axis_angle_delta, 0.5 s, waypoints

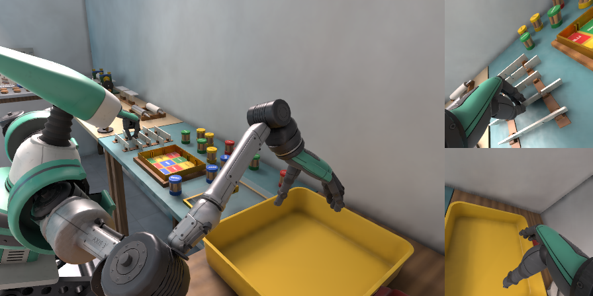R 550 -472 189, 0 0 -100, 87 -50 0, 96, tips 15 -12 123, 21 106 124, 4 106 125, -13 107 122, -28 104 102. L 472 454 35, 0 0 -100, -100 -7 0, 0, tips 15 -38 125, 24 -53 126, 6 -54 126, -10 -40 66, -21 -39 60. Base. Camera 81 -819 541, 53 75 -39, 83 -56 4

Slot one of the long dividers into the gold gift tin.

right position: 0.0 0.0 0.0
left position: 0.0 -0.2 2.8; thumb: 0.1 -1.3 -0.5; index: -0.3 0.8 -0.3; middle: 0.0 0.4 -0.3; ring: 0.0 0.0 -0.5; little: 0.1 -0.1 -0.5
base: 0.0 0.0 0.0
